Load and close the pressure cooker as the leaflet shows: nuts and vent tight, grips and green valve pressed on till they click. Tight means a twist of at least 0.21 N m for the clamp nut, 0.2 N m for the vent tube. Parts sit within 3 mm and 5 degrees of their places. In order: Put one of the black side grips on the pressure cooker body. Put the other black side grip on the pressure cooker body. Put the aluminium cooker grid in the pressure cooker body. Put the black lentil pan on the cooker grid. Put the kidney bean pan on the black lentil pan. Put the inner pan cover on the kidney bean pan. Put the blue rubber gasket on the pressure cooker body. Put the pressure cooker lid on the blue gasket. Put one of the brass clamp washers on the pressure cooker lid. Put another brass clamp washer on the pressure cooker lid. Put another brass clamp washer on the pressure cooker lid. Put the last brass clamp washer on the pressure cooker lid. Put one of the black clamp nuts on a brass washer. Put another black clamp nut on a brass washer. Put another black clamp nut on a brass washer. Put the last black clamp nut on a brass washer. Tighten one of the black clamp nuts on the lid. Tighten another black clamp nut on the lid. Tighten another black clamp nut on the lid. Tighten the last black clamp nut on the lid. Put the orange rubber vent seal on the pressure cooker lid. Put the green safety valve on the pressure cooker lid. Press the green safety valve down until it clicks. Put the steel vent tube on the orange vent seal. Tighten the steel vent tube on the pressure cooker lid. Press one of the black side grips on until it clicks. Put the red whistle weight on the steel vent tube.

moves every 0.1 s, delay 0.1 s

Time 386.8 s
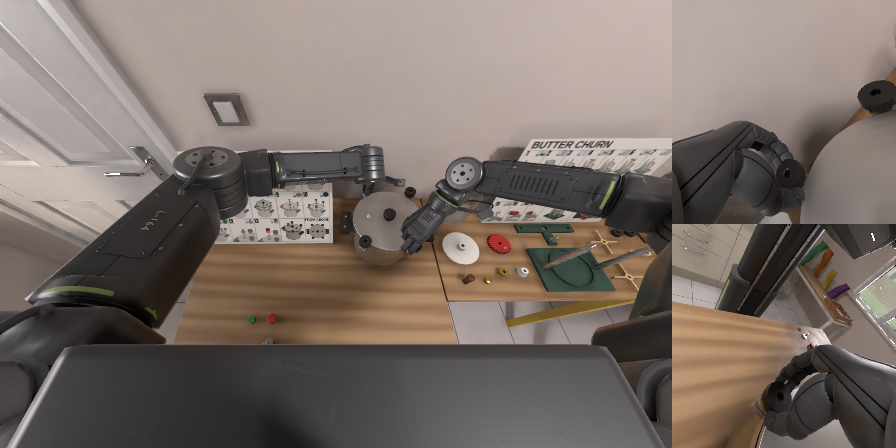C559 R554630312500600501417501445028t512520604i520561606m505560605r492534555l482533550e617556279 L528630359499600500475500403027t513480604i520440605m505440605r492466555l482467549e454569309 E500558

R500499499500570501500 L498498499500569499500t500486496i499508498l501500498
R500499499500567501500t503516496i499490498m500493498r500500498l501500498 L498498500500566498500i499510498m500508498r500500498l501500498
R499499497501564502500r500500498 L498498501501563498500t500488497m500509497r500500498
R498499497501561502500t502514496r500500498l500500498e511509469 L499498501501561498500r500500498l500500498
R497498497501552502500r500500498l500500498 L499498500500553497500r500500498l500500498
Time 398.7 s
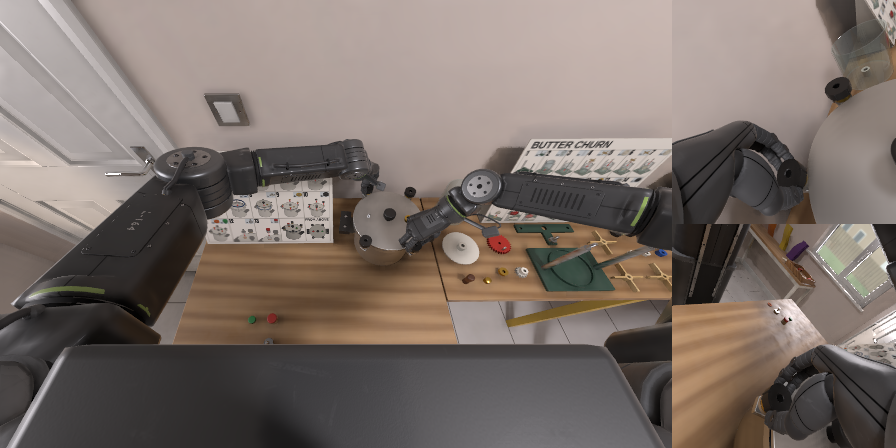C559 R554630311499600500404500473024t512520604i520557605m504557605r491536547l482535543e622555272 L528630360500600500447501415024t512480604i520442605m505444604r491464547l481465543e448569309 E500558

R499499499500507500500 L499500498500507500500
R499499500500514500500 L499500498500514500500t504473490
R499499499500520500500 L499500498500519500500e496495501
R499499499500522500500 L499500499500522500500
R499499499501523500500 L500500499500522500500
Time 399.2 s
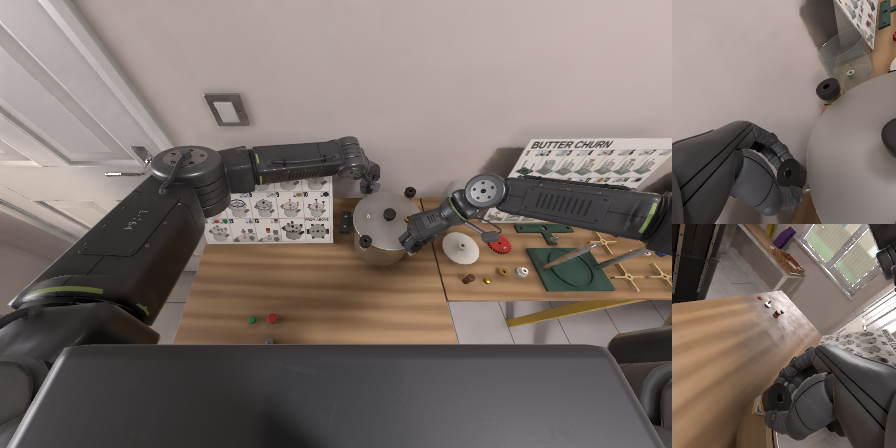C559 R554630311500600500401500487024t512520604i520557605m504557605r491536547l482535543e624555270 L528630360500600500435500424024t512479604i520442605m505443605r491464547l481465543e447569309 E500558

R499499500501523500500 L500500499500523500500
R499499499500523500500 L500500499500523500500
R500499499500523500500 L500500499500523499500
R499499499500522500500e504495492 L499500498500523499500
R499499500500521500500 L499500498500522499500
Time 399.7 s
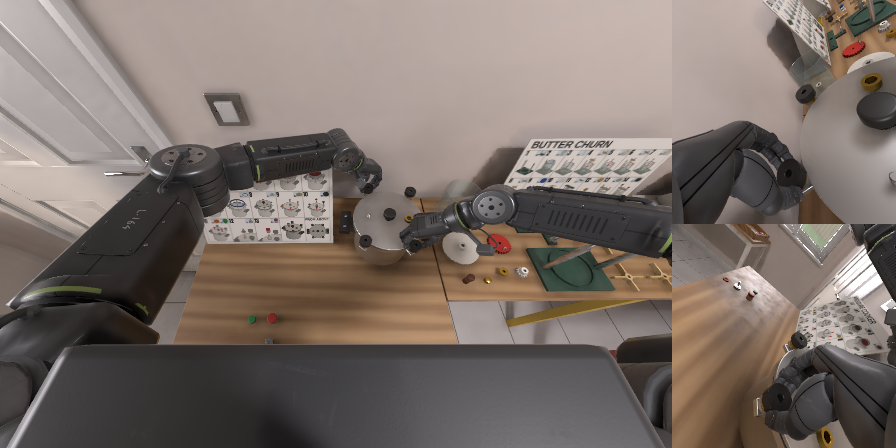C559 R555630312500600500402500519024t512520604i520557605m504557605r491536547l482535543e626554264 L528630360500600500415500448024t512479604i520442605m505443605r491464547l481465543e446568310 E500558

R499499500500515500500 L499500498500516500500
hold
hold
hold
hold
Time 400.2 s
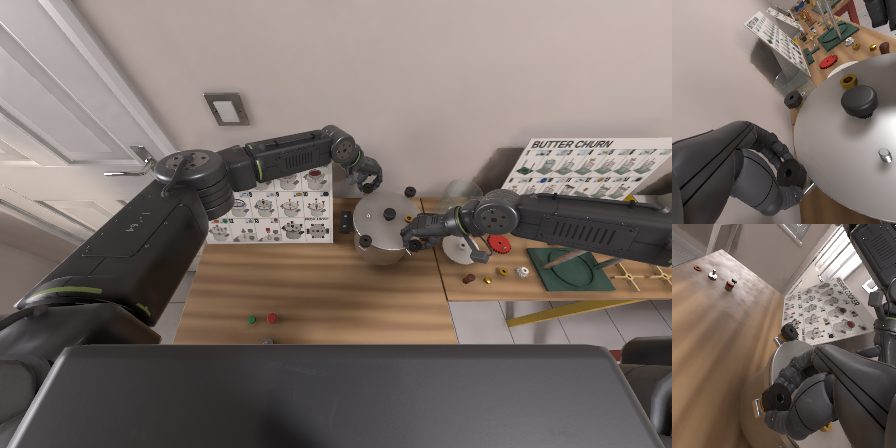C559 R554629312500600500406500534024t512520604i520557605m504557605r491536547l482535543e627553262 L528629360501600500407501463024t512479604i520442605m505443605r491464547l481465543e447570309 E500558

hold
R499499499500507500500 L499500498500507500500
R499499499500514500500 L499500498500514500500
R499499499500520500500 L499500498500520500500
R499499499500522500500 L499500498500522501500
R499499499501523500500 L499500498500522501500
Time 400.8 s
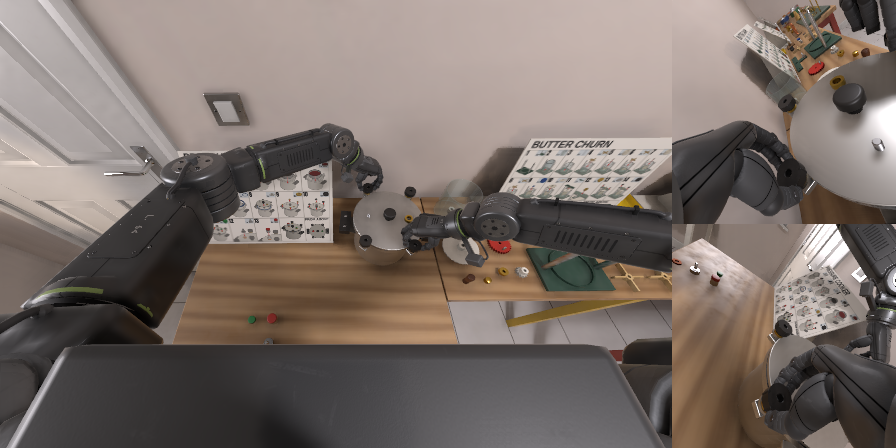C559 R554630311500600500412500547024t512520604i520557605m504557605r491536547l482535543e628553261 L528629360501600500403501477024t512479604i520442605m505443605r491464547l481465543e449572309 E500558

R499499499501522500500 L499500498500521501500
R499499499501516500500 L499500498500516500500
Lt505474491i498517495m500510497
R499499499500504500500
hold
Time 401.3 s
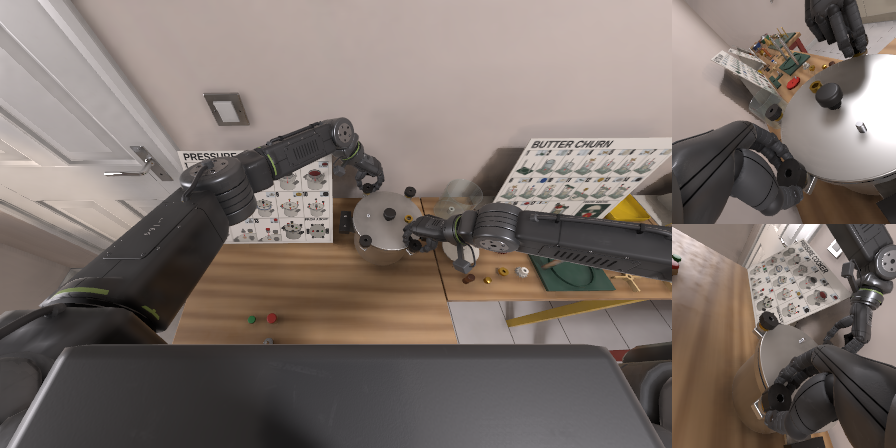C559 R554630311500600501425500566024t512520604i520557605m504557605r491536547l482535543e628555258 L528629360500600500400500500024t513479604i520442605m505443605r491464547l481465543e456573308 E500558

hold
hold
L499499498500500500500
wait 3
R499499499500499500500t503516496i498491498m501494498 L499500498500498500500t502484495i499510497m500506498
R499499499500495500500t500503500i500498500m500499500 L498500498500494501500t500497500i500502500m500501500
R499500499500480500500t500499500i500501500m500501500 L498500498500479501500t500501500i500499500m500499500
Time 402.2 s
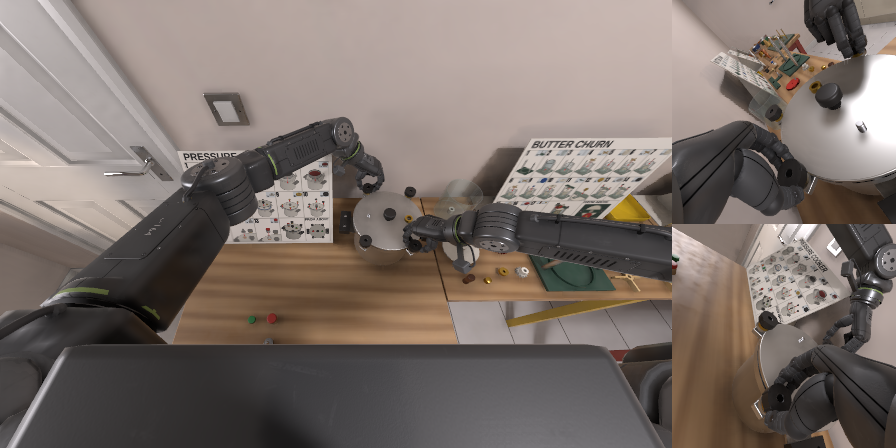C559 R554629311500600500425500566025t512520604i520558606m505557605r491536547l482535543e628555258 L528629360501600500400501500025t513480604i520442605m505444605r491464547l481465543e456573308 E500558

R500500499500464499500t500499500i500501500m499501500 L497500498500463501500t501501500i500498500m500498500
R500500500500450499500t500498500i500502500m500501500e492496521 L497500498500449500500t501501500i500498500m500498500
R498499500500442500500t500497500i500501500m500502500 L498500496500442499500t501502500i500498500m500498500e477495501
R497498499500436501500t500494499i500504499m501506499r500500501l500500501 L499499496500438499500t500506500i499494500m500494500r500500501l500501502e491506498
R497498498500432502500t500496500i499504499m501506500r501497503 L501498496501433498500t500505500r500503503
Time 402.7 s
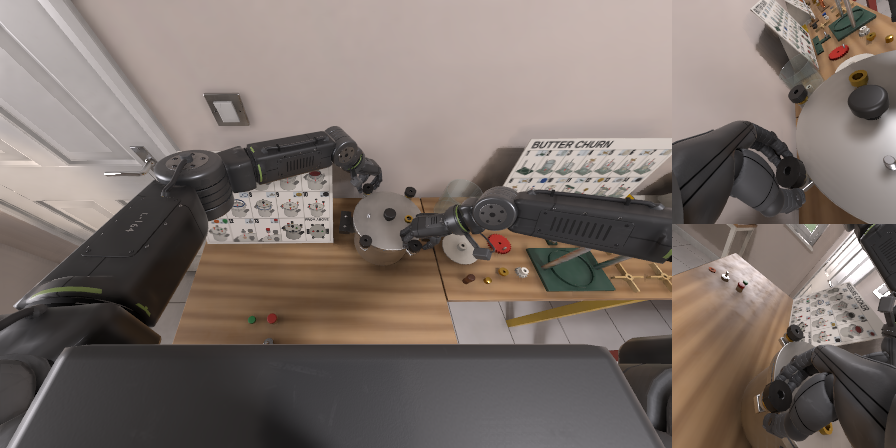C559 R555630312502600500402502518033t512517605i521563606m504560605r491536547l482535543e627554263 L528630360498600499415498447032t513483604i520438606m505439605r491464547l481465543e447571309 E500558

R497497499500428502500t500499500i499502499m501502500r500498505l501498504 L501497499502428499500t500501500i499498500m500497500r500502505l501503503
R497498499499426501500t500501500i500499500l500499503 L501497500502425499500i500502500m500501500r500501503l501501504
R497498499499430501500e465504549 L500497500502429499500r500500502l500500503e547502498
R497499499499450500500t500501500m500499500r500500502l500500501 L499498499502449500500r500500502l500500503
Ri500499500l500500501 Li500501500
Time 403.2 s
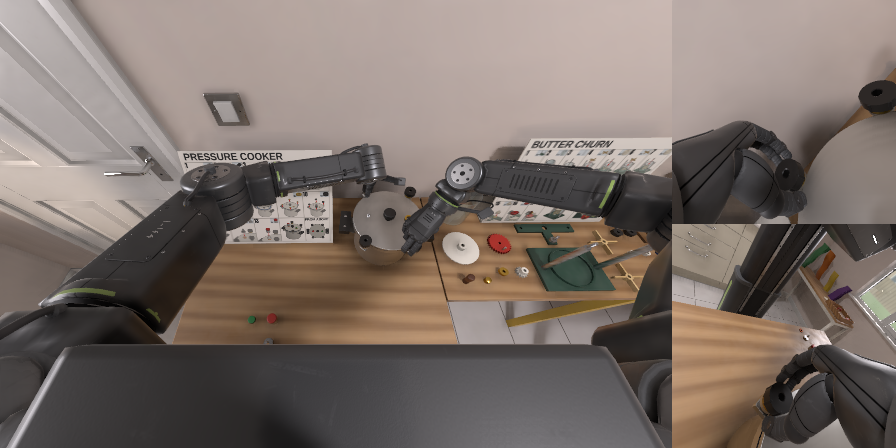C559 R554630311499600501429500430037t512515604i520564605m505564605r491534552l481534547e617556279 L528630359501600499494499400036t513485604i520436606m505437605r492466552l482467548e454576307 E500558

R499499498500489499500r500500502 L498498498501489501500r500500502
R499499498t500503500i500497500m500497500r500500502l501499503 Lt500497500i500504500m500503500r500500502
Rt500505500i500495500m500495500 Lt500495500i500506500m500505500r500500502l500500501
Rm500495500 Li500506500m500505500
Rt500504500i500496500m500495500 Lt500496500m500505500
